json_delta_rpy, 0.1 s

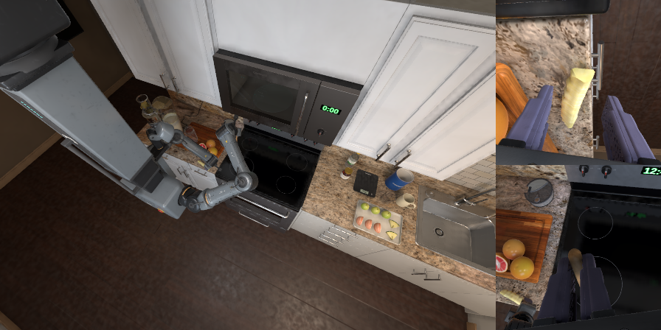R 551 -226 486, 58 21 -79, 34 -94 0, 11. L 415 3 63, 10 43 -90, -97 23 0, 52. Base. Camera -171 -707 1525, 44 25 -86, 44 -90 -3

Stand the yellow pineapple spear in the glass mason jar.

{"right": {"grip": 0.00}, "left": {"position": {"x": 0.4, "y": 2.1, "z": -2.0}}}
